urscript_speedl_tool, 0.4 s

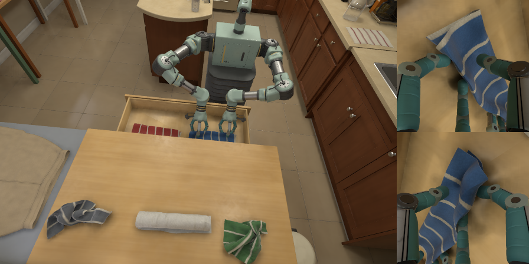R 78 1086 757, -4 85 -53, 7 53 85, 46, tips 0 -31 147, 27 15 147, -27 15 146. L 260 1085 765, -4 85 -53, -6 -53 -84, 45, tips 0 31 147, 25 -15 146, -27 -16 146. Base. Camera 1848, 6 82 58, 100 -7 0

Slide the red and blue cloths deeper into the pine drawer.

speedl(in_tool([0.001, 0.010, -0.008, -0.02, 0.00, 0.00]), a=5) # right
rq_move(176) # right
set_thumb([0.000, 0.003, 0.000]) # right
set_index([-0.004, 0.000, 0.000]) # right
set_middle([0.000, 0.000, 0.000]) # right
speedl(in_tool([0.001, -0.006, -0.002, 0.04, 0.01, 0.00]), a=5) # left
rq_move(174) # left
set_thumb([0.000, 0.000, 0.000]) # left
set_index([0.000, 0.000, 0.000]) # left
set_middle([0.000, 0.000, 0.000]) # left
set_base([0.000, 0.000, 0.000])
